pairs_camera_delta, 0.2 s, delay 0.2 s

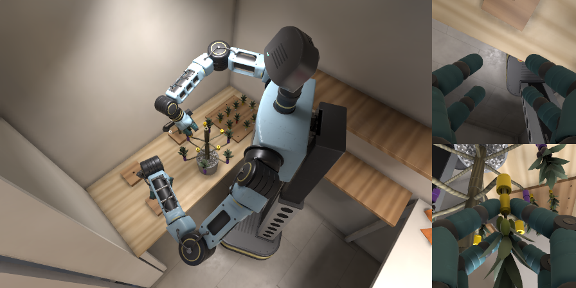R -108 -71 1091, 37 33 87, -48 -74 48, 4, tips 19 -9 130, 19 11 130, -19 3 128, -19 -7 128. L -225 204 1013, -1 56 83, 31 -79 53, 39, tips 19 28 131, 19 -28 131, -19 -28 131, -19 28 131. Base. Camera 1201, 1 -56 -83

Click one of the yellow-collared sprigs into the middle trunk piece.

R: position x=+1 y=+8 z=+12 rotation rx=+0.0 ry=-0.1 rz=+0.1 grip=-4 thumb thumb_x=+0 thumb_y=+16 thumb_z=-8 index index_x=+0 index_y=-29 index_z=-17 middle middle_x=+0 middle_y=-20 middle_z=-13 ring ring_x=+0 ring_y=+20 ring_z=-12 | L: position x=+0 y=+0 z=+0 rotation rx=-0.1 ry=+0.0 rz=+0.0 grip=+1 thumb thumb_x=+0 thumb_y=+0 thumb_z=+0 index index_x=+0 index_y=+0 index_z=+1 middle middle_x=+0 middle_y=+0 middle_z=+1 ring ring_x=+0 ring_y=+0 ring_z=+0 | base forward=+0 left=+0 turn_left=+0.0
